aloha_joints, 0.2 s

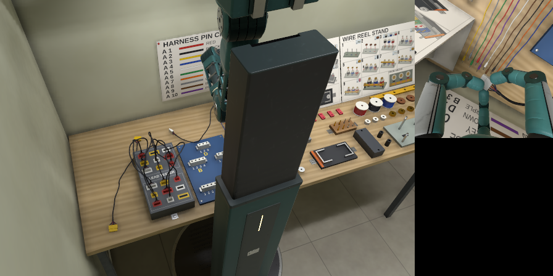R joints 10 2 97 -49 -89 -102, 381 -163 910, 0 -16 -99, 4 99 -16, 17, tips 0 -9 129, 18 10 136, -18 10 136. Torso joints 828. Base. Camera -630 386 1924, 61 -26 -75, -38 -93 2
[0.182, 0.029, 1.690, -0.848, -1.558, -1.775, 0.11, 0.000, -0.009, 0.129, 0.018, 0.010, 0.136, -0.018, 0.010, 0.136, 0.828, 0.000, 0.000, 0.000]

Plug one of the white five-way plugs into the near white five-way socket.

[0.099, -0.006, 1.724, -0.826, -1.650, -1.700, 0.02, 0.000, -0.009, 0.129, 0.000, 0.000, 0.122, 0.000, 0.000, 0.122, 0.828, 0.000, 0.000, 0.000]
